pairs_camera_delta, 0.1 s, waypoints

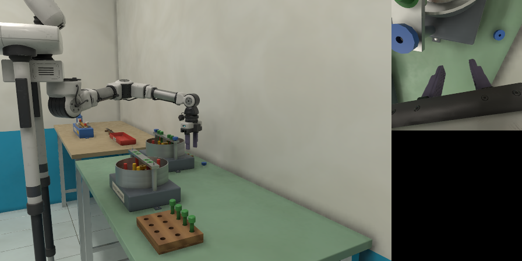R -21 76 1544, 0 99 17, 61 -13 78, 47. Base. Camera 1290, 1 -99 -17

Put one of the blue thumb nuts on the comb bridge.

position x=+40 y=+21 z=+68 rotation rx=+0.3 ry=-2.4 rz=-0.9 | base forward=+0 left=+0 turn_left=+0.0
